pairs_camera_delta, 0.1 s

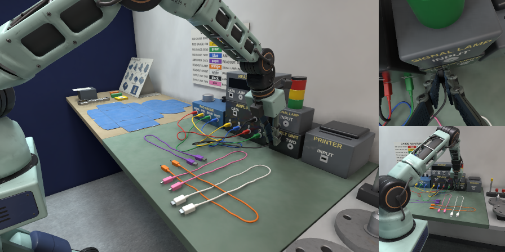R 277 40 731, 36 75 55, 59 28 -76, 13. Base. Camera 355, -3 -94 -35

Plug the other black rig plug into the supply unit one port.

position x=-1 y=-1 z=-1 rotation rx=+0.0 ry=+0.0 rz=-0.1 grip=+15 | base forward=+0 left=+0 turn_left=+0.0
